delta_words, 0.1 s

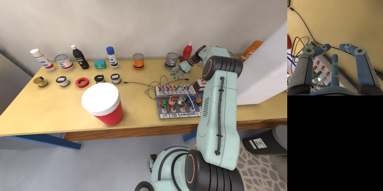R 260 573 616, -59 81 -1, 81 59 -2, 28, tips 0 -22 147, 18 11 146, -19 11 147. Base. Head -5 55. Camera 639, 0 82 58, 100 0 0

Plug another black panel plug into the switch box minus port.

R left 66 up 2 near 3 ccw 2 tipleft 3 open 1i500500500m500500500
